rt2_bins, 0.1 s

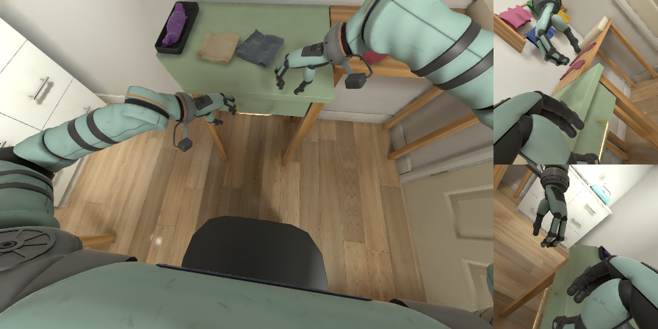R 538 -43 874, 3 11 -99, 27 95 12, 28, tips 13 19 104, 17 59 105, 4 60 106. L 479 119 811, 23 -22 -95, -66 68 -32, 32, tips 13 -17 104, 18 -61 105, 3 -61 105. Base. Camera 208 10 1202, 33 8 -94, 13 -99 -4

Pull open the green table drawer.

0 129 124 128 127 129 126 165 128 128 128 128 128 128 128 128 128 132 125 123 123 121 138 154 128 128 128 128 128 128 128 128 128 128 128 128
